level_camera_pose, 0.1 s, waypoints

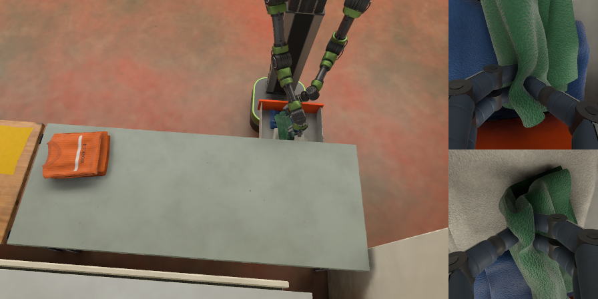R 487 1871 944, -24 97 -3, -97 -23 10, 6, tips 0 -11 142, 12 12 146, -12 13 146. L 470 1878 1097, -26 92 -28, -96 -22 16, 0, tips 0 8 142, 12 -9 144, -12 -9 145. Base. Camera 2599, 1 91 40, 100 -2 0
R622968486476597497403477510006t500500500i500500500m500500500 L617969524474592472404478516000t500500500i500500500m500500500 B500500500

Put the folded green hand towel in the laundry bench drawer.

R623968486477597497403477510000t500518491i500484492m500484493 L618970524475593472404478515000t500483491i500515493m500515493 B500501500
